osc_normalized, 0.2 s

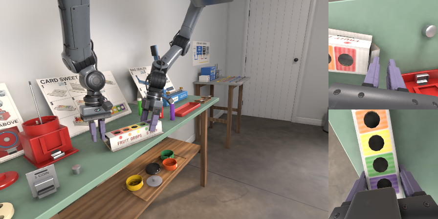R 268 135 887, 20 28 -94, 82 -58 0, 66. L 391 311 909, 4 6 -100, 58 81 8, 20. Base. Camera -29 788 1176, 30 -91 -29, -95 -29 -6

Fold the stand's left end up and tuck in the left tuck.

[0.000, 0.000, 0.000, 0.000, 0.000, 0.000, -0.21, -0.018, -0.027, 0.001, 0.000, 0.000, 0.000, 0.58, 0.000, 0.000, 0.000]
